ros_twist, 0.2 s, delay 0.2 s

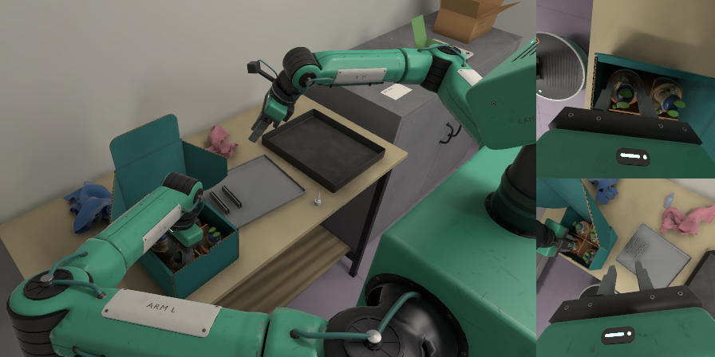R 641 -85 310, 34 33 -88, 65 -76 -3, 35. L 586 204 95, -1 15 -99, 100 7 0, 43. Base. Camera 31 467 906, 52 -52 -68, -68 -74 4

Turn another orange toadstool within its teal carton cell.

right_twist: {linear: {x: 0.000, y: 0.000, z: 0.000}, angular: {x: 0.00, y: 0.00, z: 0.00}}
right_gripper: {position: 0.035}
left_twist: {linear: {x: -0.005, y: 0.000, z: -0.019}, angular: {x: 0.00, y: 0.00, z: 0.00}}
left_gripper: {position: 0.043}
cmd_vel: {linear: {x: 0.000, y: 0.000}, angular: {z: 0.00}}
